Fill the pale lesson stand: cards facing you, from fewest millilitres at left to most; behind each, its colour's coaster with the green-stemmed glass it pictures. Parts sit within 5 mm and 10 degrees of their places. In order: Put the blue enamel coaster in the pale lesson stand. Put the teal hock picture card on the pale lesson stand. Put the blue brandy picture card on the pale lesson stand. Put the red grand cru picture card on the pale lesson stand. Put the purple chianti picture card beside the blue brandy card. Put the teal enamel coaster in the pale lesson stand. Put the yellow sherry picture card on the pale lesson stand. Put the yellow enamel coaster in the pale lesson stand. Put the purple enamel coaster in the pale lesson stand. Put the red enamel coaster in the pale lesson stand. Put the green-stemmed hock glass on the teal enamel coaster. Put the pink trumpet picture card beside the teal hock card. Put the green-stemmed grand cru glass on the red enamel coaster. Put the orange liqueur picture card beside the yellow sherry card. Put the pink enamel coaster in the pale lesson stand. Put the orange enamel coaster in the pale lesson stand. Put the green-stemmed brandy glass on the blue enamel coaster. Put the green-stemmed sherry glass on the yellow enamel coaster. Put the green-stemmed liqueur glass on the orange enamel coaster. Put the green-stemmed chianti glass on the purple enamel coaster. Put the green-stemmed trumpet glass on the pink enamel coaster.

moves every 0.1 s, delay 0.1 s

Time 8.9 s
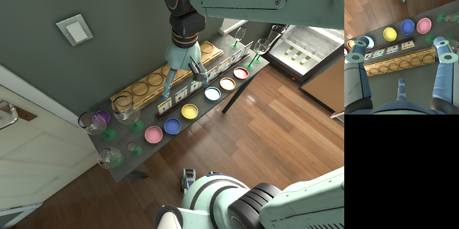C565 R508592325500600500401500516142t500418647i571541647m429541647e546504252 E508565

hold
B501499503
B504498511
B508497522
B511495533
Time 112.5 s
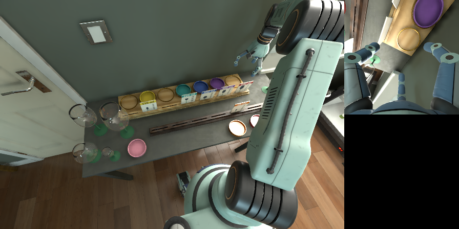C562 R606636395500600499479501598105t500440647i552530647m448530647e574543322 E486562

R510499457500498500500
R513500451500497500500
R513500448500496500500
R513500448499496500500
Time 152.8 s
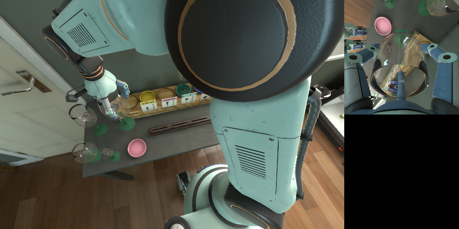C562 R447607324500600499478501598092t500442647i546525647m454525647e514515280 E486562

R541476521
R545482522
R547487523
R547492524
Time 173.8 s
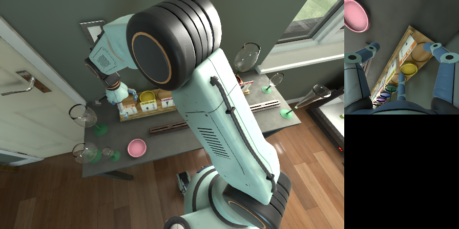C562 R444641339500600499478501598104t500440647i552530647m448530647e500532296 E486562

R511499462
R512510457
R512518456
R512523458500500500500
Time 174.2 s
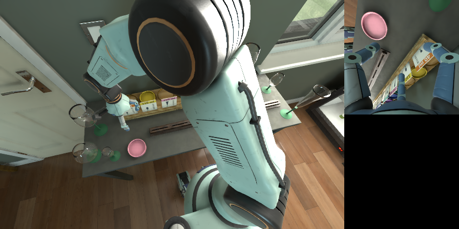C562 R449643320500600499478501598105t500440647i552530647m448530647e504523287 E486562

R513527459
R512528460
R510528465
R508527472
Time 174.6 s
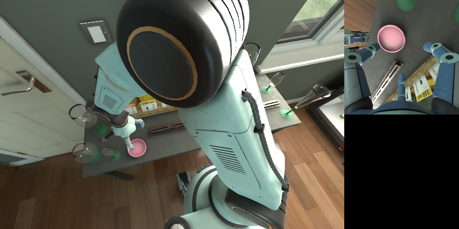C562 R453653304500600499478501598104t500440647i552530647m448530647e502522283 E486562

R505523482
R503519490
R502515496
R500511499
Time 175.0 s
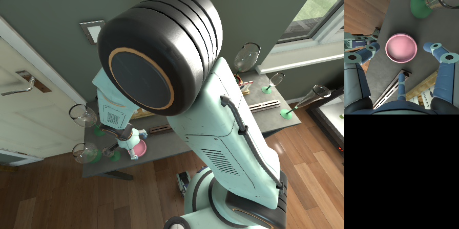C562 R455663297500600499478501598104t500440647i552530647m448530647e497525283 E486562

R500508500
R500505500
hold
hold
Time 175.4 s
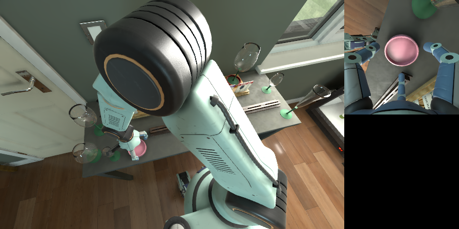C562 R455666297500600499478501598104t500440647i552530647m448530647e495528284 E486562

hold
R500506501
R500511501
R500513500
R500512500
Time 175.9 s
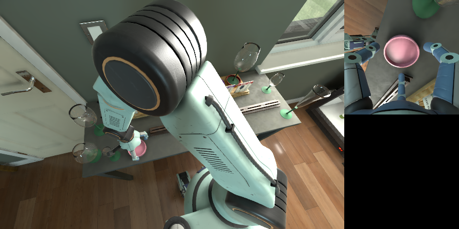C562 R455669297500600499478501598104t500440647i552530647m448530647e494529285 E486562

R500510500
R500507501
hold
R500501500
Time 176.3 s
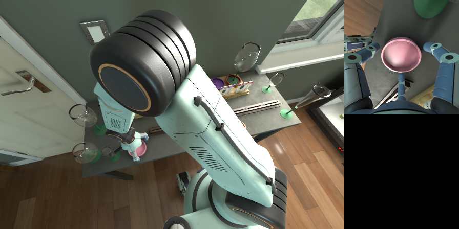C562 R455673297500600499478501598104t500440647i552530647m448530647e491532286 E486562

hold
hold
Rt500513500i490494500m510494500
hold
Ri490494500m510494500
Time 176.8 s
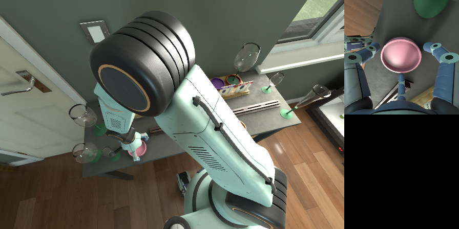C562 R455673297500600499478501598093t500447647i548527647m453527647e491532286 E486562

Rt500496500i497499500m503498500
Rt500503500i488493499m512493499
Rt500512499i480489497m521489497
R500497500t500515498i477488496m523488496
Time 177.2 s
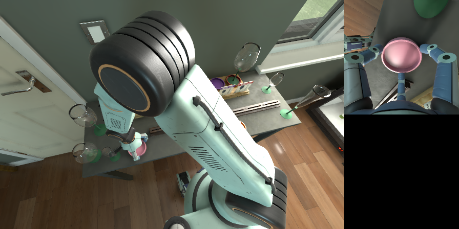C562 R455673297500600499478501598087t500447647i545525647m455525647e491532286 E486562

R500491500
R501482501
R502473504
R505465511
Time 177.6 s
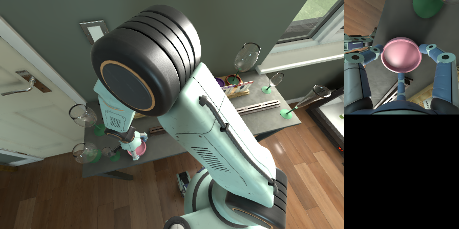C562 R455669297500600499478501598085t500449647i544524647m456524647e494530285 E486562

R508459519
R511459527
R514465534
R516471539
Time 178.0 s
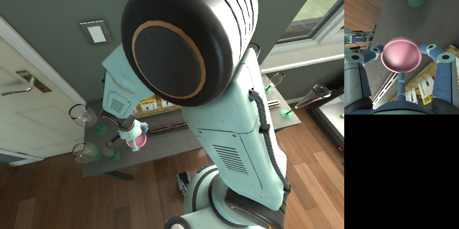C562 R458652305500600499478501598085t500449647i544524647m456524647e505520283 E486562

R518475542
R519479544
R519483546
R519486546
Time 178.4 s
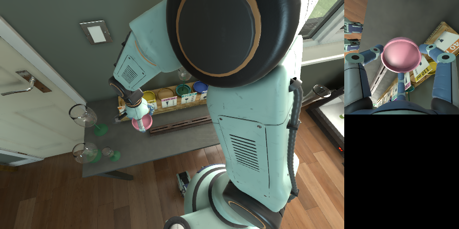C562 R467641323500600498478501598085t500449647i544524647m456524647e515517286 E486562

R519488547
R520490548
R520493548
R520498548
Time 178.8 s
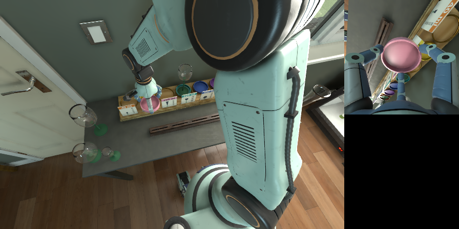C562 R476635343500600498478502598085t500449647i544524647m456524647e519518293 E486562

R520503547
R520510546i477490495m523489495
R519519544
R516529538
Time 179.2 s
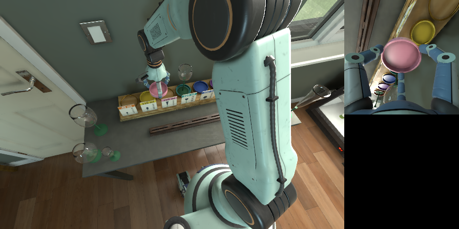C562 R485637364500600498478502598085t500449647i544524647m456524647e521525303 E486562

R512538529
R508543520
R504542511
R502535504
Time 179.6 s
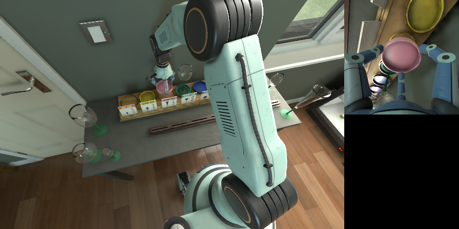C562 R492654378500600498478502598085t500449647i544524647m456524647e520540317 E486562

R501526501
R500517500
R500511500
R500507500
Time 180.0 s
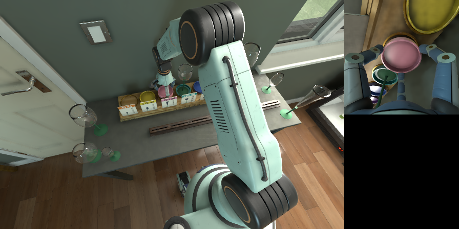C562 R492664378500600499478501598085t500449647i544524647m456524647e519544320 E486562

R500504500
hold
hold
hold
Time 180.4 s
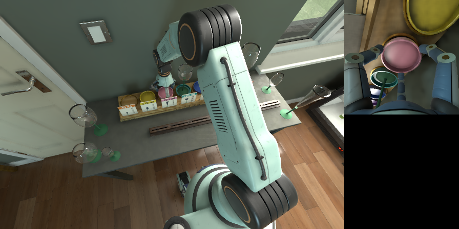C562 R492666378500600499478501598085t500449647i544524647m456524647e518545321 E486562

hold
R500501499
R500502499m524490495
R500503499
R500503500
R500503500
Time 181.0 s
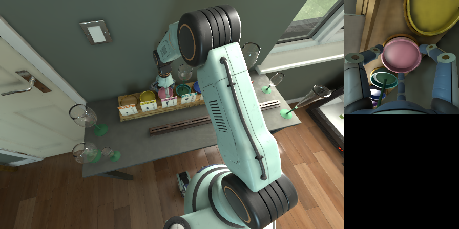C562 R492667378500600499478501598085t500449647i544525647m456524647e518545321 E486562

R500503500
R500503500
R500503500
R500503500
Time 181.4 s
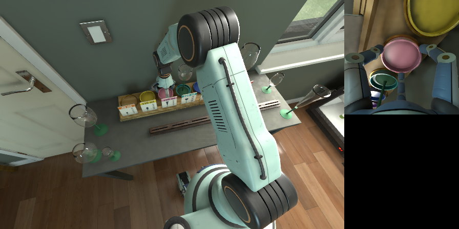C562 R492669378500600499478501598085t500449647i544525647m456524647e518546322 E486562

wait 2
R500501500t500507500i488495499m512495499
R500500500t500499500i500500501m500500501
Rt500498500i502501500m498501500
Rt500496500i503502500m497502500
Rt500491500i508505500m493505500
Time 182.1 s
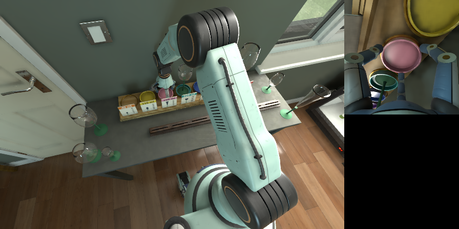C562 R492669378500600499478501598090t500447647i546526647m454525647e518546322 E486562

R500499500m493505500
R500494500t500496500i504503500m496503500
R500488500
R500477500
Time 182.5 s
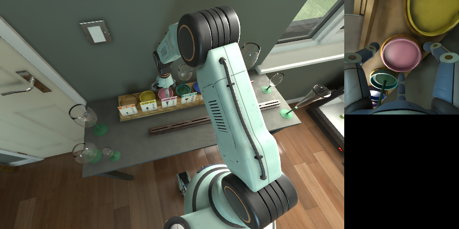C562 R492667378500600499478501598105t500439647i553530647m448530647e518546321 E486562

R500467500
R500458500
R500451500
R500448500
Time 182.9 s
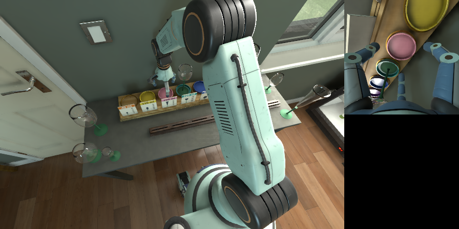C562 R492652378500600499478501598105t500440647i552530647m448530647e520538316 E486562

R501447500
R503447498
R507450496
R515456492
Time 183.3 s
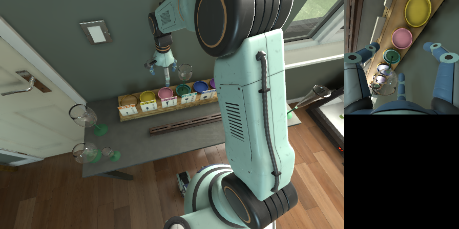C562 R493628377500600499478501598105t500440647i552530647m448530647e524528308 E486562

R523464488
R532476483
R539488479
R543499476
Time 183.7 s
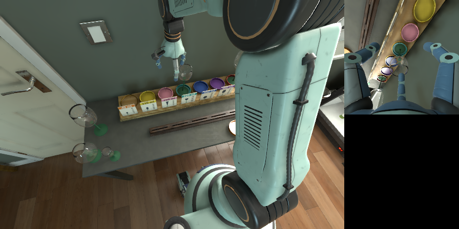C562 R504615371500600499478501598105t500440647i552530647m448530647e531518298 E486562

R545507475
R544514476
R543518477
R542521477
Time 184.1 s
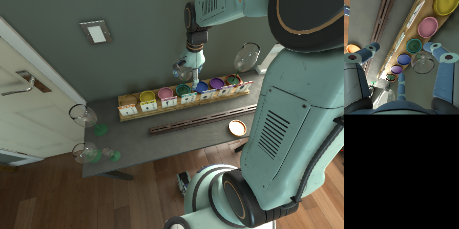C562 R523619360499600499478501598105t500440647i552530647m448530647e539512289 E486562

R542522477
R541523477
R541523477
R540523477
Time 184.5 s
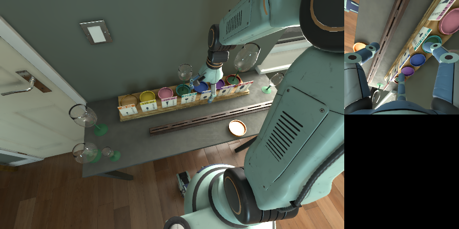C562 R541629349499600499478501598105t500440647i552530647m448530647e544509285 E486562

R541523477
R541524478
R541525477
R541525477
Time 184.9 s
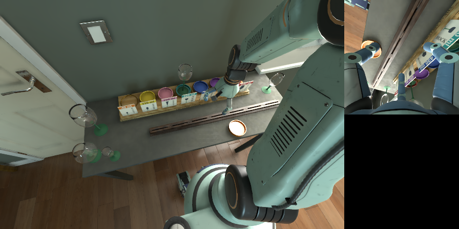C562 R559639339499600499478501598105t500440647i552530647m448530647e549509285 E486562

R541525478
R540526478
R539527478
R535526481
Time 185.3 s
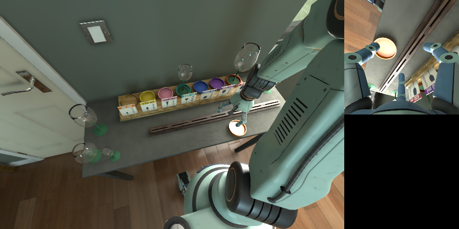C562 R577651328499600499478501598105t500440647i552530647m448530647e557512290 E486562

R530525483
R522523488
R514519492
R507515496
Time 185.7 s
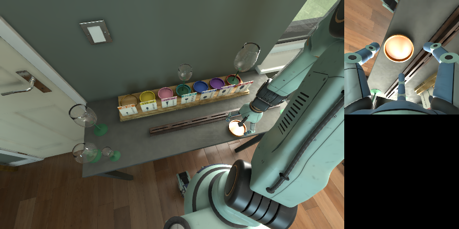C562 R588661322499600499478501598105t500440647i552530647m448530647e567517297 E486562

R502511498
R500508500
R499506500
hold
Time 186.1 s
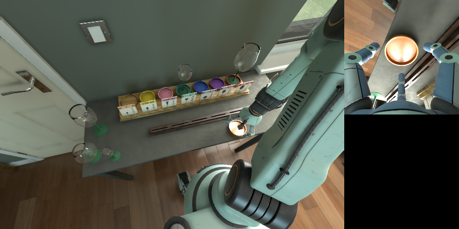C562 R589666321500600499478501598105t500440647i552530647m448530647e570521301 E486562

R500501500
hold
hold
R500505501
R501511501
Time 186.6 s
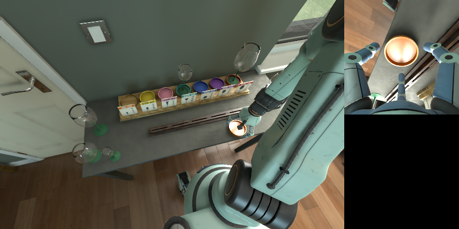C562 R589667321500600499478501598105t500440647i552530647m448530647e571522302 E486562

R501513501
R501512501
R500509500
R500507500
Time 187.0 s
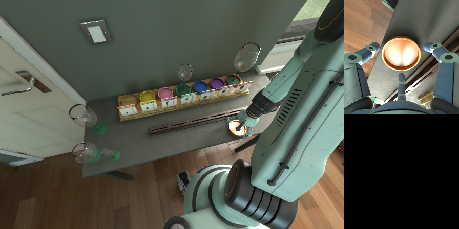C562 R589672321500600499478501598105t500440647i552530647m448530647e573525305 E486562

hold
R500501500
hold
hold
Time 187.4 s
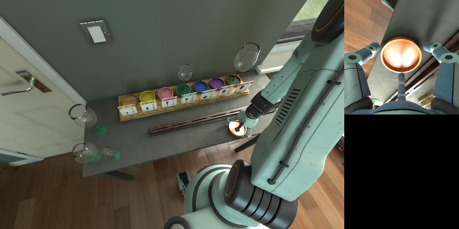C562 R589673321500600499478501598105t500440647i552530647m448530647e573526307 E486562

Rt500507500i496498500m504498500
Rt500513500i491495500m509495500
Ri491495500m509495500
Rt500502500i490495500m509495500
Rt500495500i497498500m503498500
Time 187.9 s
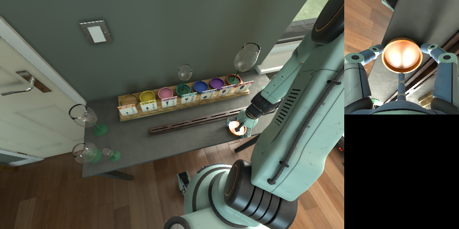C562 R589673321500600499478501598088t500450647i546526647m454526647e573526307 E486562

Rt500504499i488493498m512493498
Rt500513498i479489496m521489496
Rt500515498i477488495m523488495
R500499500
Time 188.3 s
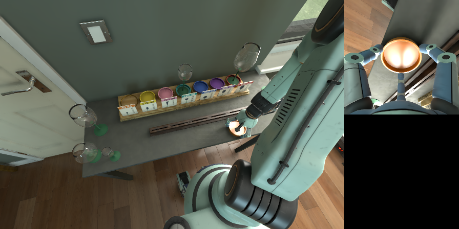C562 R589673321500600499478501598085t500449647i544524646m456524647e573527307 E486562

R500493500
R498486501
R492477502m523490496
R484471504
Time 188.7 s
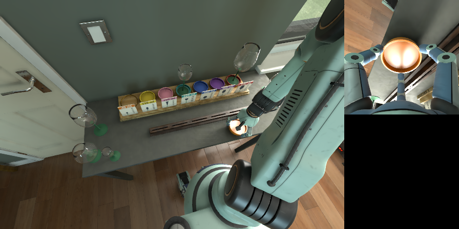C562 R588667322500600499478501598085t500449647i544524646m456524647e570522302 E486562

R473468507
R462469510
R456474512
R453478513
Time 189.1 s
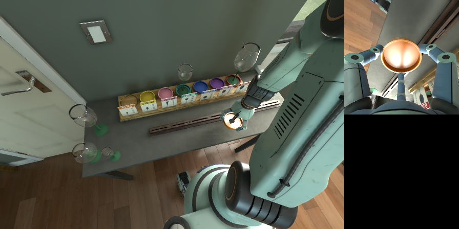C562 R576656325501600499478501598085t500449647i544524646m456524647e560515295 E486562

R451481514
R450483514
R449485514i477490496
R449487514
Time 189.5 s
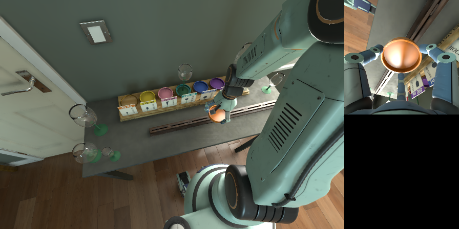C562 R555648332501600499478501598085t500449647i544524646m456524647e549511288 E486562

R449488514
R448489514
R447490514
R448492514
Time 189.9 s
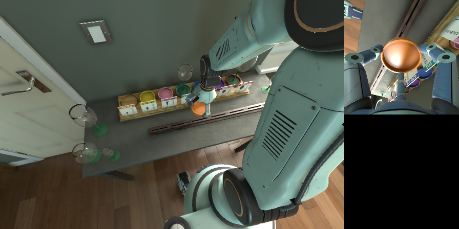C562 R530642339501600499478501598085t500449646i544524646m456524647e540511287 E486562

R448492515
R448492514
R447492514
R448492514
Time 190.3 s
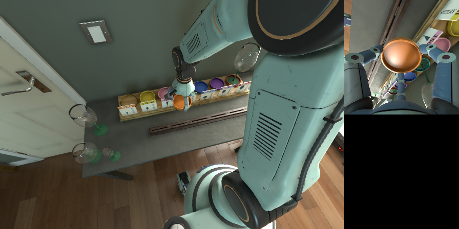C562 R510638345501600499478501598085t500449646i544524646m456524647e534513290 E486562

R449493514
R448493514
R448493514
R448493514
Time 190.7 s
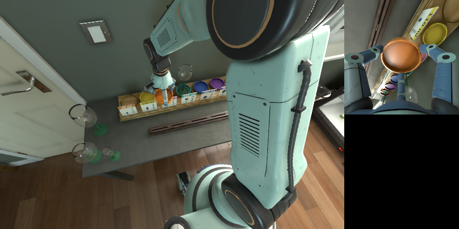C562 R488635351501600499478502598085t500449646i544524646m456524647e525518294 E486562

R448495514
R449498514
R449503513
R449508513
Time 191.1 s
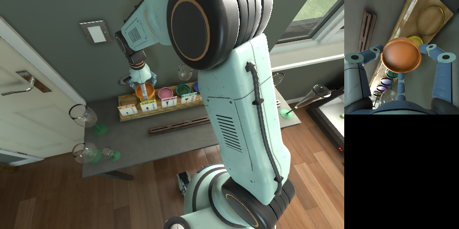C562 R465633358501600499478502598085t500449646i544524646m456524647e514526300 E486562

R452516513
R456524512
R463534510
R471542508
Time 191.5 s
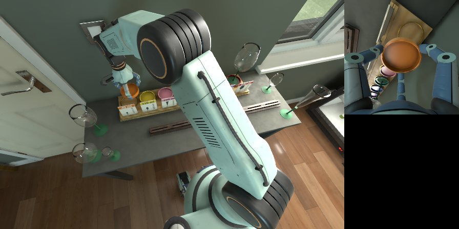C562 R445642364501600498478502598085t500449646i544524646m456524647e500541307 E486562

R481544505
R490541503
R497532502
R500523501
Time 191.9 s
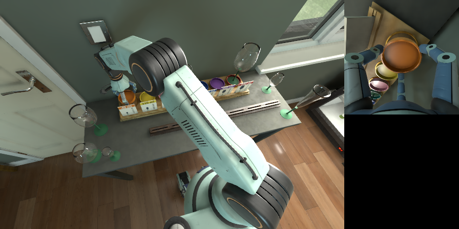C562 R437660366501600498478502598085t500449646i544524646m456524647e492557312 E486562

R501515500
R500510500
R500505500
R500502500i477491496m523490496
